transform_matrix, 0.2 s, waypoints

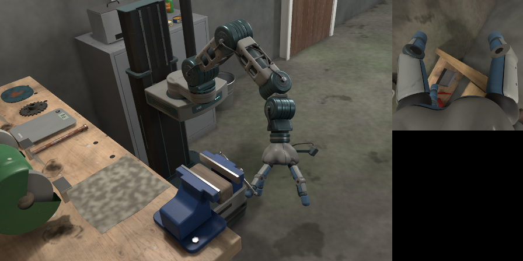R 748 -200 818, 38 -44 -81, -20 -90 39, 160, tips 0 -93 158, 93 0 158, 0 126 136, -93 0 158. Camera 1194 -832 1600, -65 50 -57, 66 74 -10
matrix: 0.903 -0.198 0.380 0.748 -0.012 -0.898 -0.439 -0.200 0.429 0.392 -0.814 0.818; gripper: 0.160; thumb: 0.000 -0.093 0.158; index: 0.093 0.000 0.158; middle: 0.000 0.126 0.136; ring: -0.093 0.000 0.158

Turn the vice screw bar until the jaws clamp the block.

matrix: 0.905 -0.176 0.387 0.761 0.011 -0.901 -0.434 -0.200 0.425 0.397 -0.813 0.867; middle: 0.000 0.124 0.137
